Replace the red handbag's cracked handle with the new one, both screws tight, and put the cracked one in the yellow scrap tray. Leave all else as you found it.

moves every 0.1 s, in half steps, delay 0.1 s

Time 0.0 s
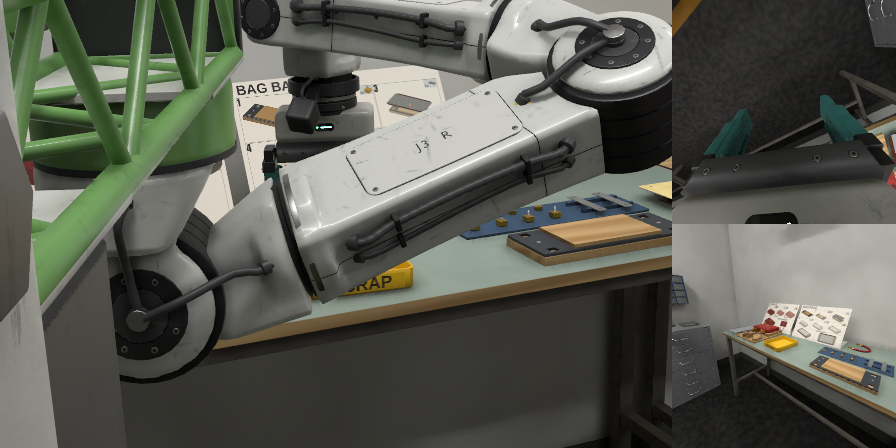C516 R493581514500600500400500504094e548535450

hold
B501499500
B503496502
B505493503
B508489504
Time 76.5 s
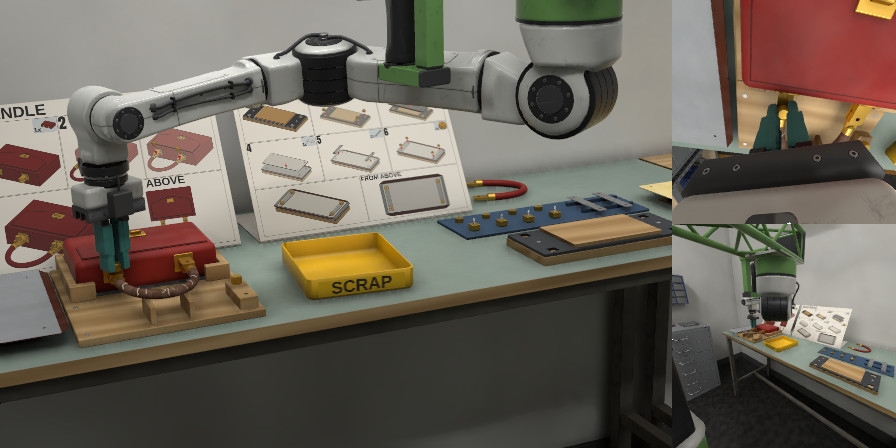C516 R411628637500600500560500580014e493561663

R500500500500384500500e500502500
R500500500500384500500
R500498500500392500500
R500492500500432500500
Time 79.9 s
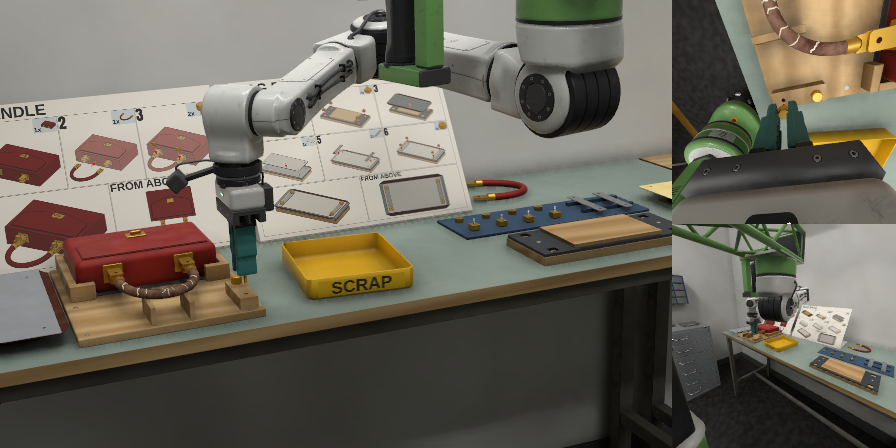C516 R460628626500600500467500594014e515556691

R499518498
R502520499
R502518499
R500516500
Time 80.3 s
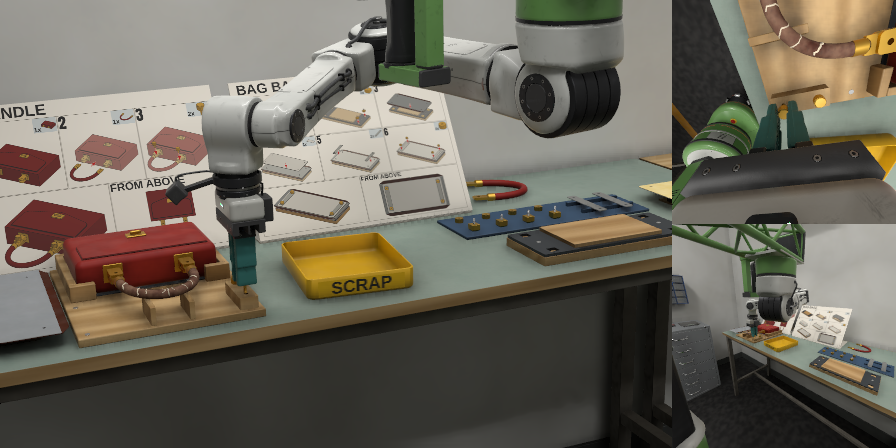C516 R460632626500600500467500594014e514559690

R500514500
R500508500
hold
R500500500
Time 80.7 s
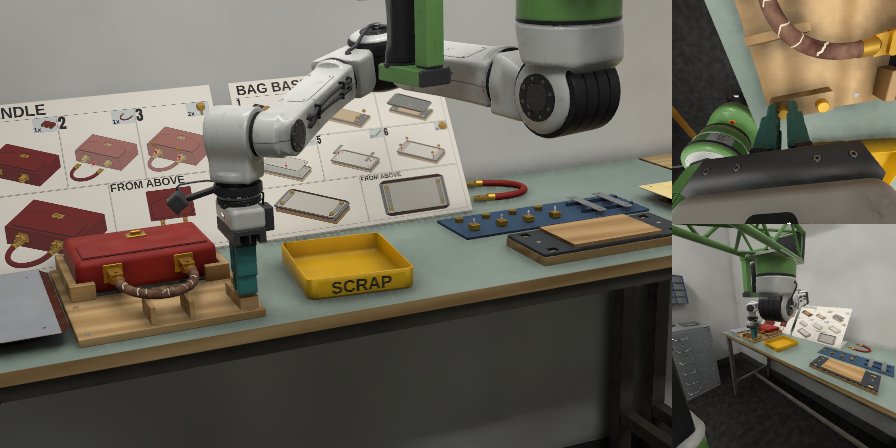C516 R460634626500600500467500594014e514560690

hold
R500500500500500500512
hold
hold
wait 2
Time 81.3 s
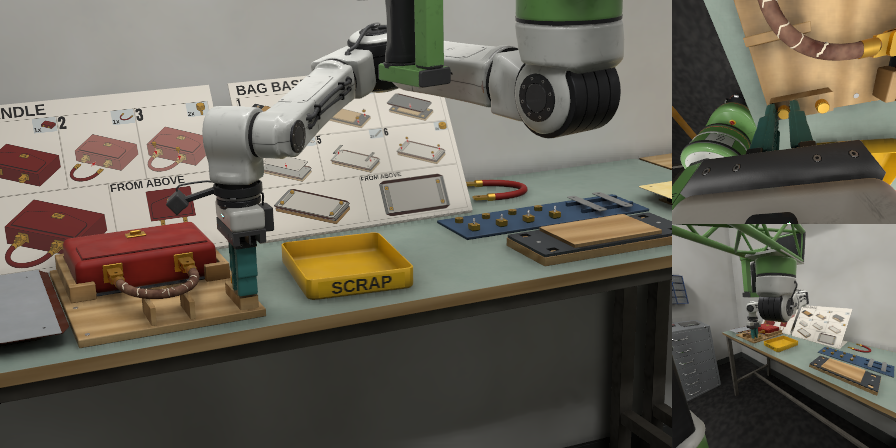C516 R460634626500600500467500594026e514561690

hold
R502496499
R502488499
R500476500
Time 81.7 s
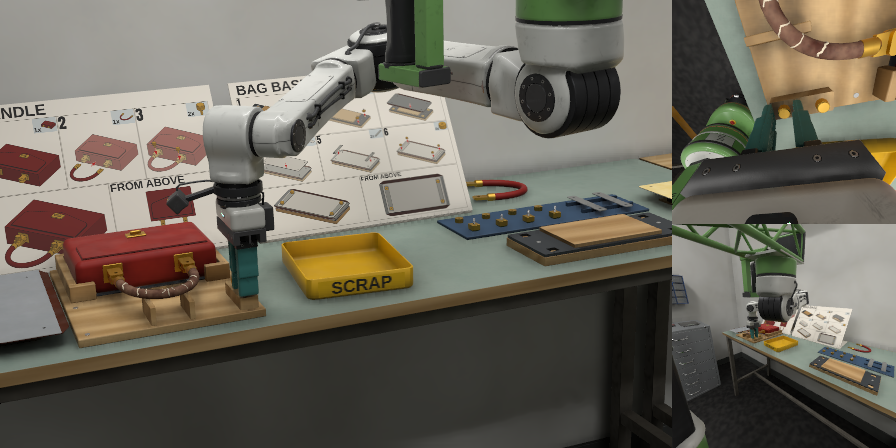C516 R460633625500600500467500594026e514560690

R496462500e499474496
R486456497500498500500e495470493
R461468489e479482480
R437486482500498500500e460496462
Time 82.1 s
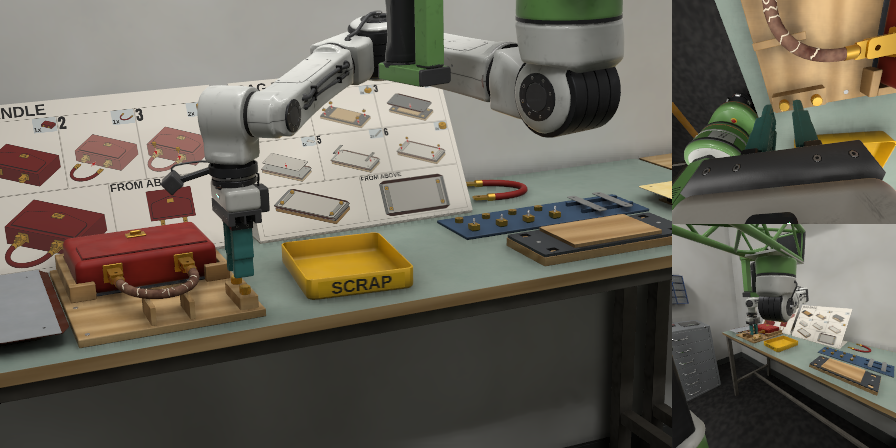C516 R454626624500600500466500594026e513555688

R416496477500498500500e448504449
R407500476500496500500e445510442
R419504478e454514447
R440508483501498502500e464514456
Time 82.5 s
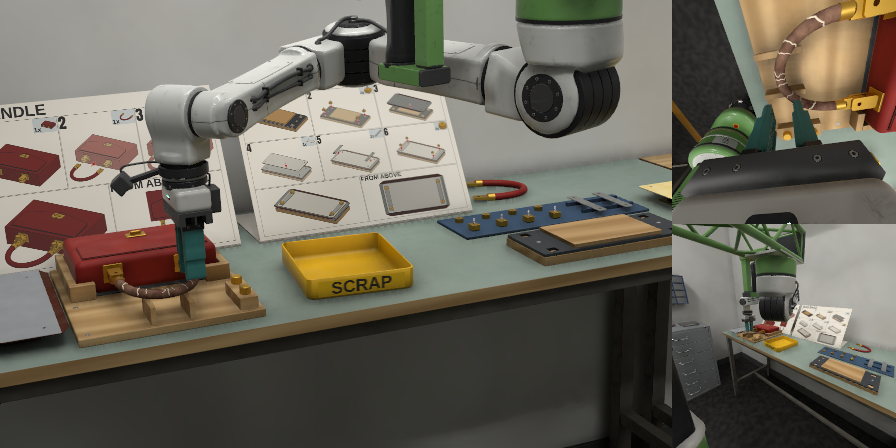C516 R438626620501600500464501593026e501557677

R464518490e479512474
R483528496
R494526500
R498522501
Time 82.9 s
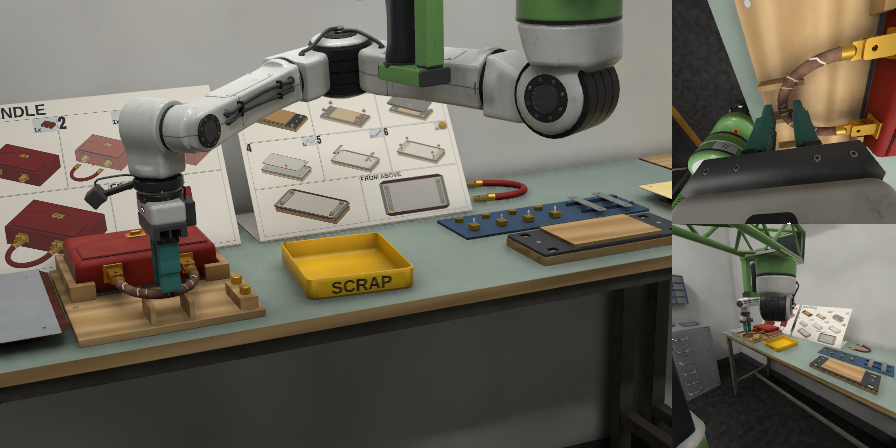C516 R433630618500600500464500593026e498560673

R500514500
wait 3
R500498500500500500487
hold
hold
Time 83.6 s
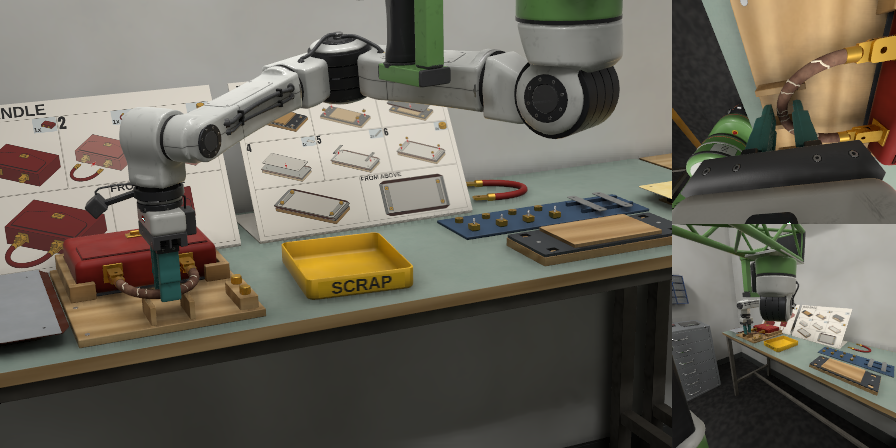C516 R433632618500600500464500593026e498561673

hold
hold
hold
hold
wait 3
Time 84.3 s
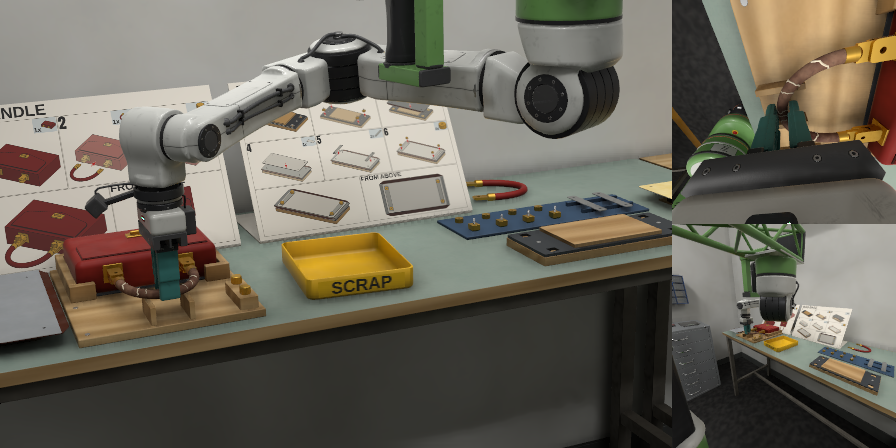C516 R433632618500600500464500593016e498561673

R502500495500500500495
R506498487
R509498479
R510498475
R510494475
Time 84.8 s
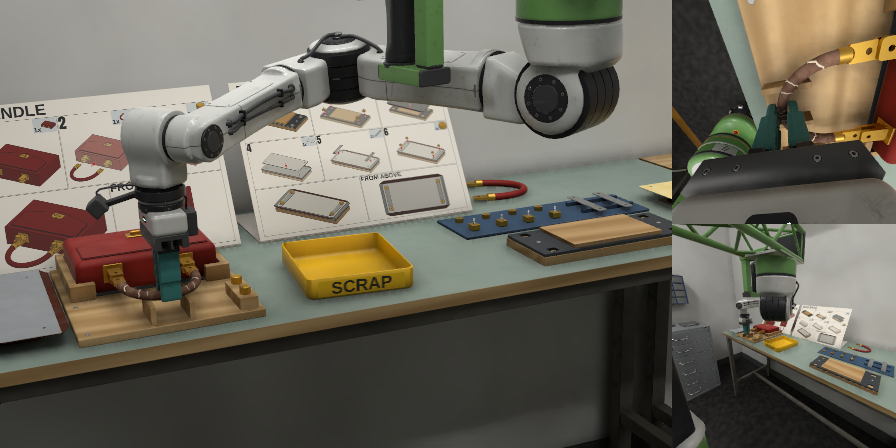C516 R434632615500600500464500593015e498562672

R509482479
R506464487e498472494
R504444494
R501440497
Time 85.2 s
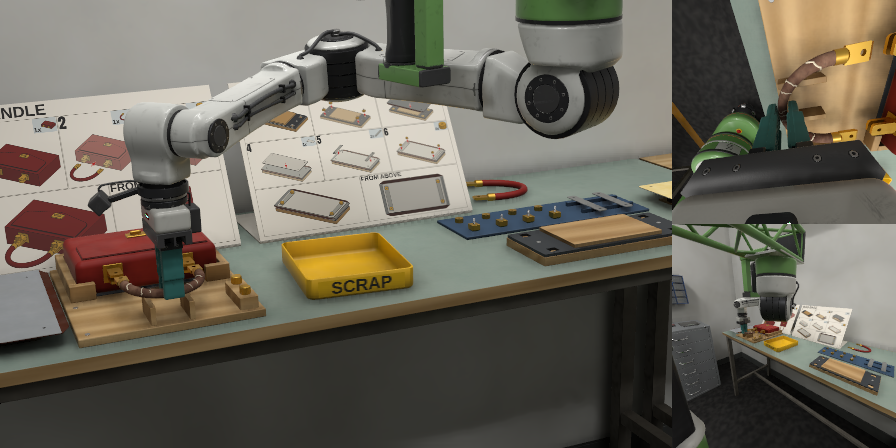C516 R436627611500600500464500593014e497557671

R500454500
R500474500
R500490500500500500496
R500498500500500500508
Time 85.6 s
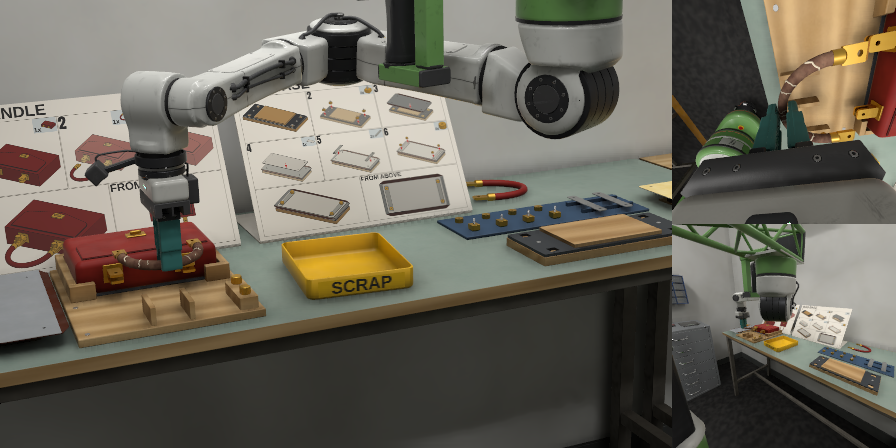C516 R436618611500600500464500593014e498554671

hold
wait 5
R507498508500506500500
R517498517500514500500
R529498531500528500500e526488533
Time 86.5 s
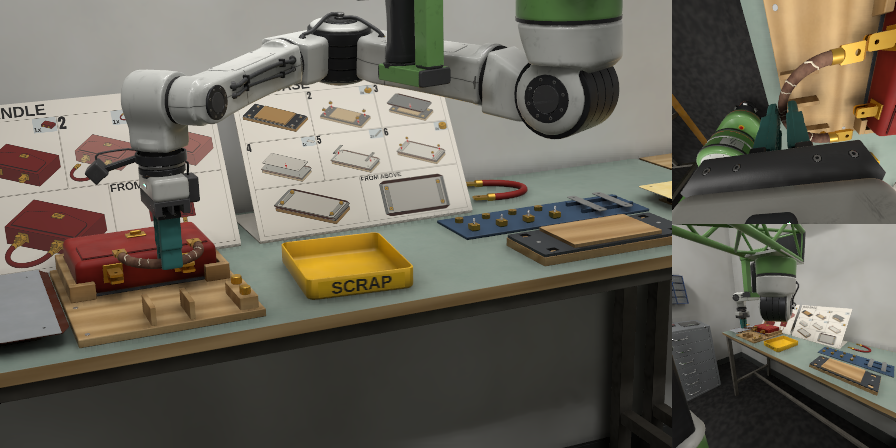C516 R437618613500600500468500595014e499554673

R543500543500542500500e536482544
R560500560500556500500
R573500572500566500500
R577498577499570498500e580486572
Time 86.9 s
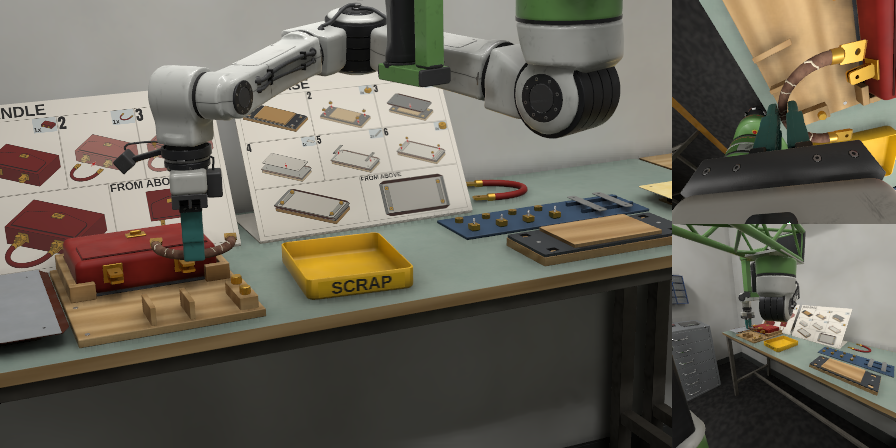C516 R447619623499600500501500600014e511551686

R578498579499572498500e583480564
R578498579501574497500e588480560
R578500579502574499500e595482557
R578500579500574500500e599482550
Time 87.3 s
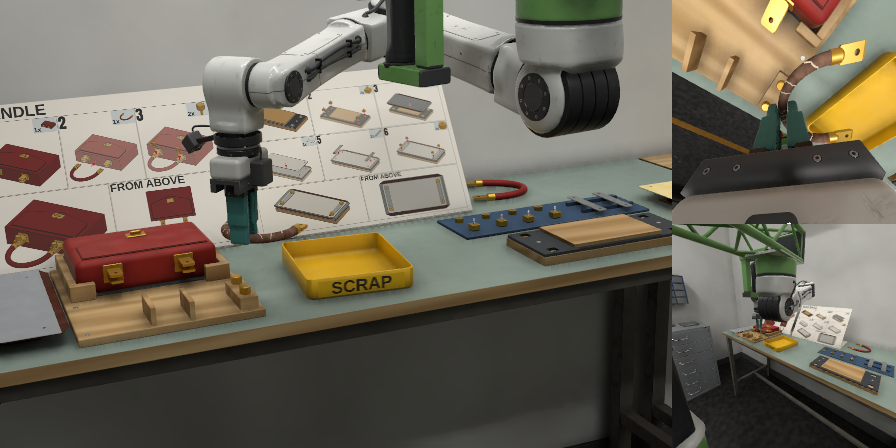C516 R464618640500600500553500585014e530547699

R578500579499572498500e603484544
R575506576499568498500e597490535
R569516568501564497500e588498528
R552536551502548499500e564512520
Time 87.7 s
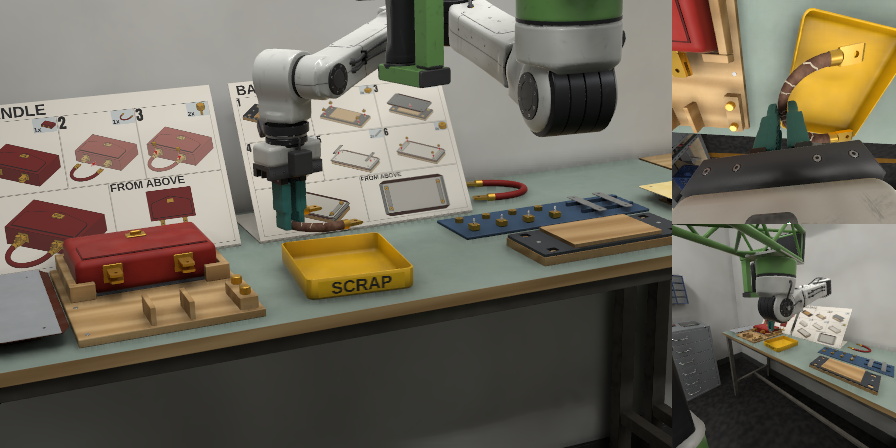C516 R482620659500600500591500541014e551545708

R532552533500530500500e537526513
R515546516500514500500
R504532505
R500516500
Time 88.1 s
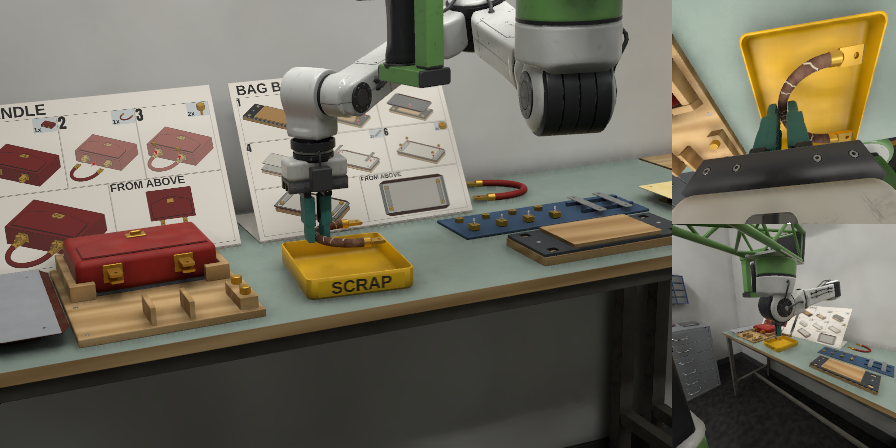C516 R486629663500600500596500528014e556550710

hold
hold
R499506498500502500500
R499514496
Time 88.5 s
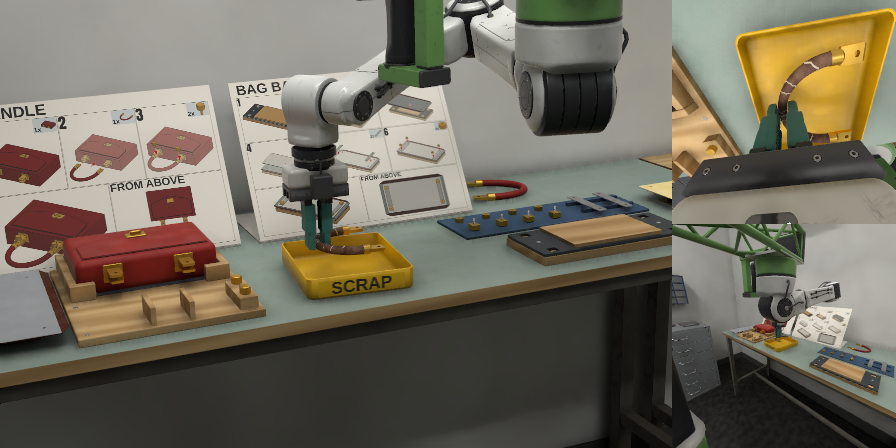C516 R486631663500600500596500528014e556551710

R497524497
R497528497
R499532498
R500530500
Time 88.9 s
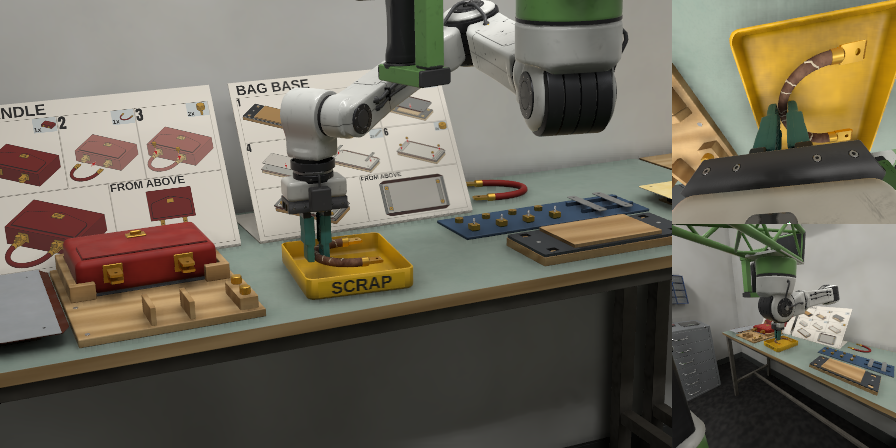C516 R486637663500600500596500528014e554556710

R500526500500502500500
R500518500
R502510499
hold
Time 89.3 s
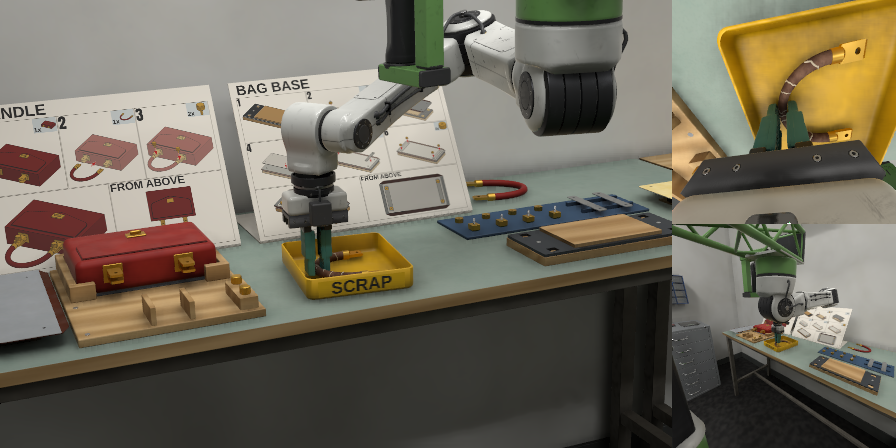C516 R486641663500600500596500527014e554559710

hold
R499500498500500500511
hold
hold
hold
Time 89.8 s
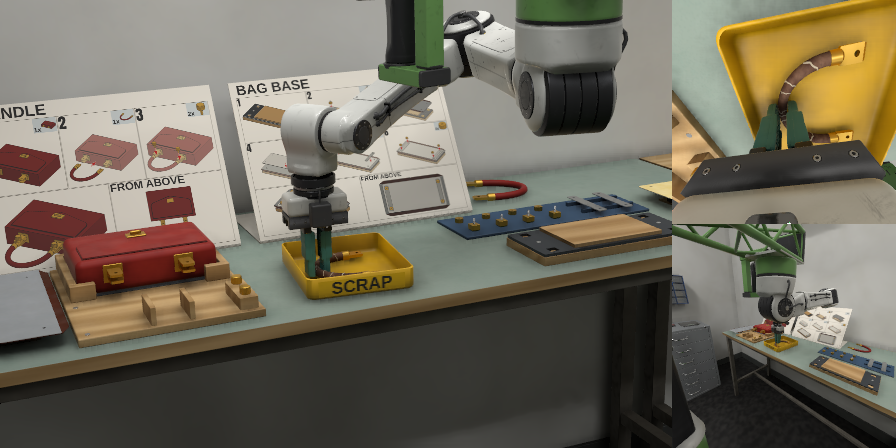C516 R486641663500600500596500527014e553559710

hold
hold
R500498500
R500486500
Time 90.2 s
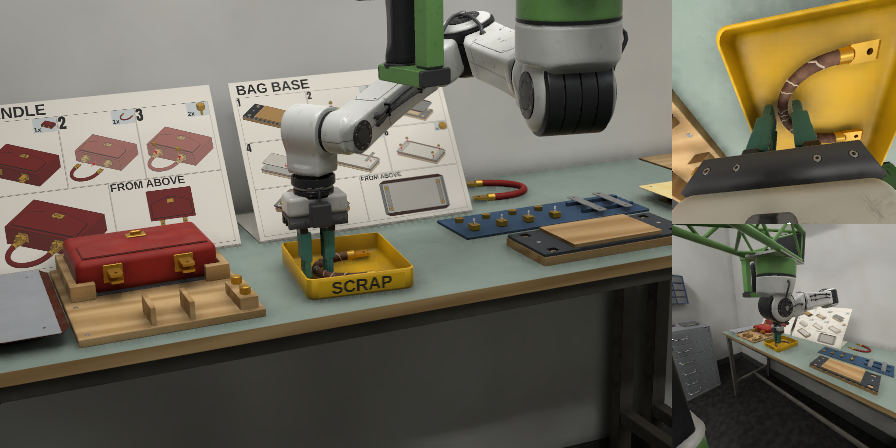C516 R486641662500600500596500527025e553559710

R501470502e504472499
R503446503500502500500
R507430508500506500500
R522442524500520500500
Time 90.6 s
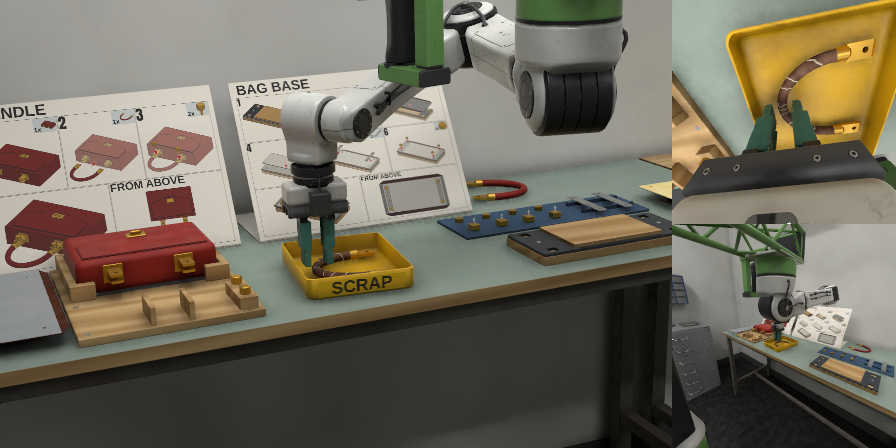C516 R486633663500600500597500526025e556551710

R538468543500536500500
R555494564500552500500e585486508
R567512579499564498500e597496505
R575520587499572498500e606504502
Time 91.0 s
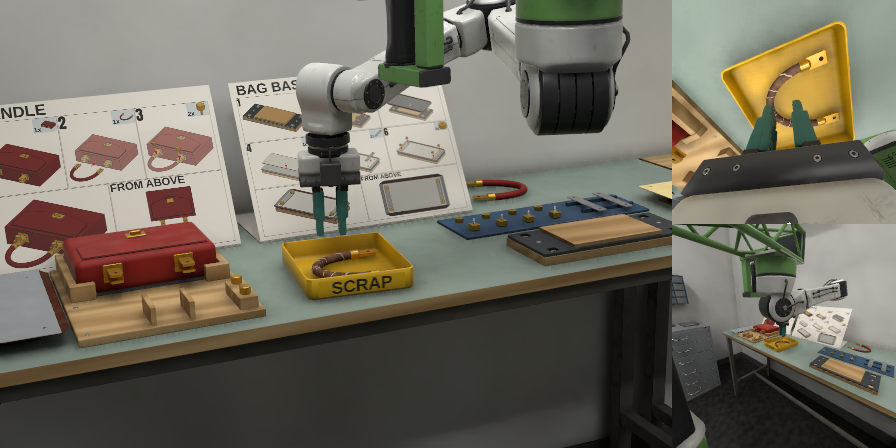C516 R495628674500600500600500495025e573548711

R578522585500574500500e607506495
R584518583500574500500e606504487
R587514580500574500500e606502480
R591508574500576500500e603500473
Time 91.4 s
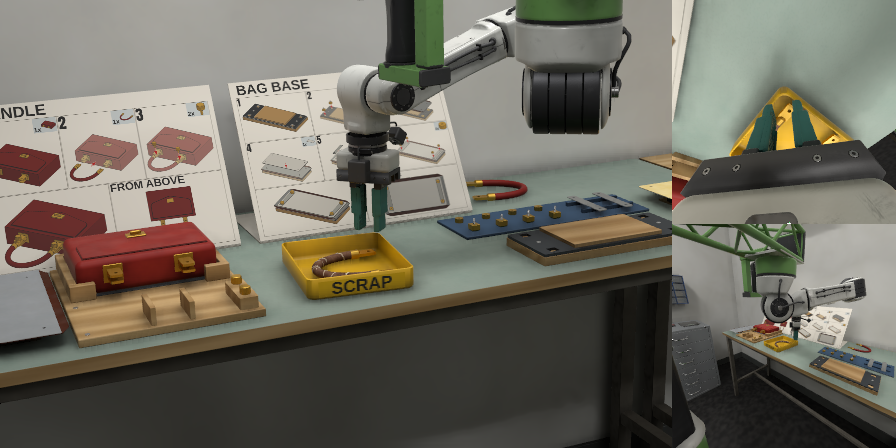C516 R513632692500600500582500443025e597549709

R596504570502578499500e598496466
R599500567502578499500e598494460
R601496562500576500500e596494454
R603494556500576500500e587488449
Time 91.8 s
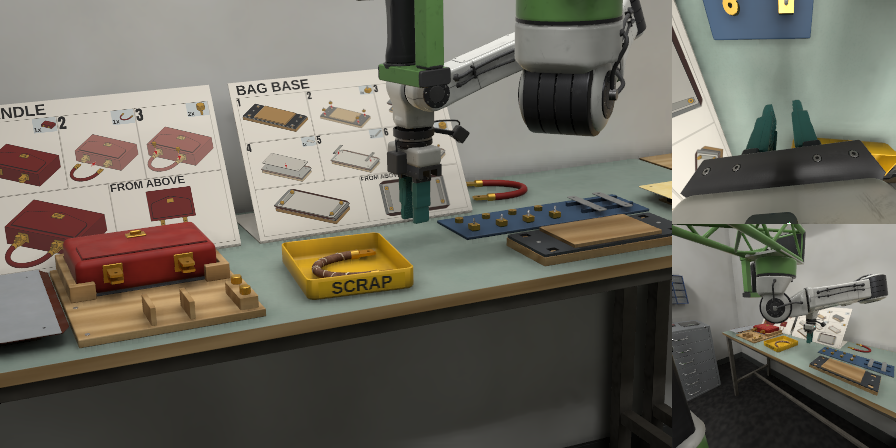C516 R536633709499600500531500405025e618548700

R605492554499576498500e580488447
R606490551499576498500e573484444
R608488550500576500500
R609486548500576500500
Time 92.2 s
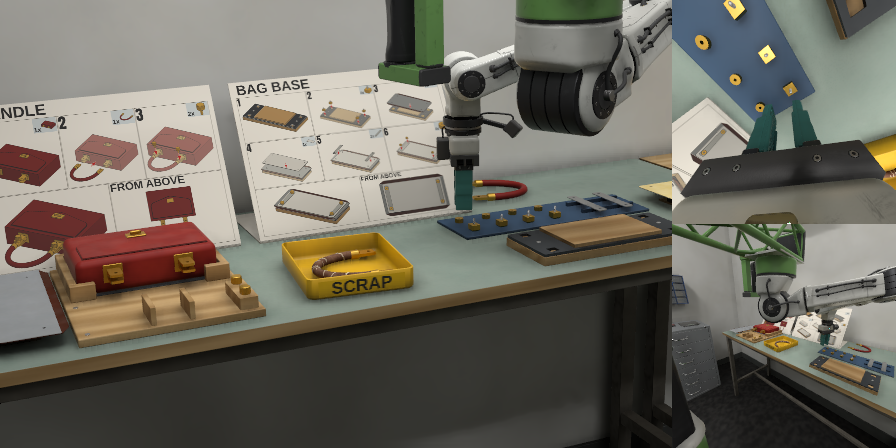C516 R556631719500600500481500402025e635545688

R609484548501576497500e552484446
R608486546499574498500e539482452
R607486549500574500500e535488457
R602488557500574500500e523494470
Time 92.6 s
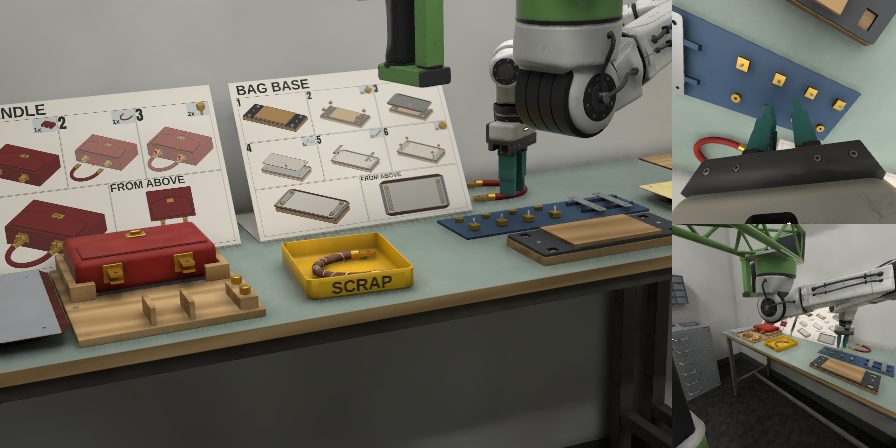C516 R580628730500600500431499428025e645543677

R593488567499572498500e511498485
R568488587499560498500e489504515
R541490604502548499500e469512542
R507494611502530499500e448522565
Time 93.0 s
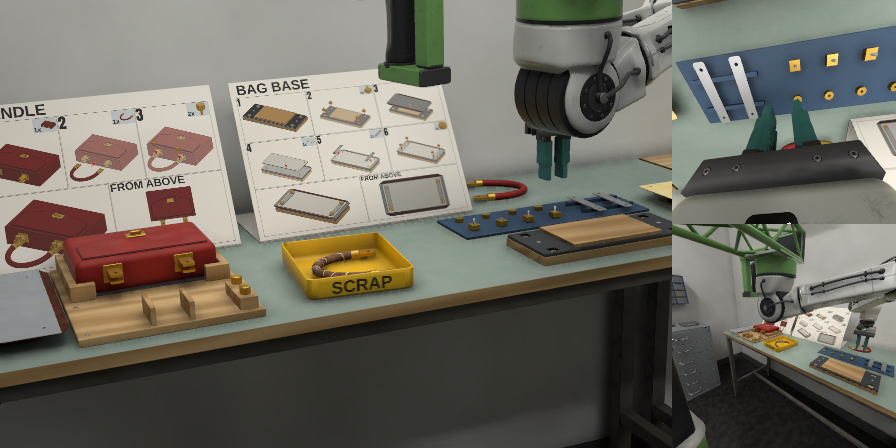C516 R597625746500600499405499469025e643544680

R481496612502514499500e432528578
R463498615e416528582
R456500614
R456506603
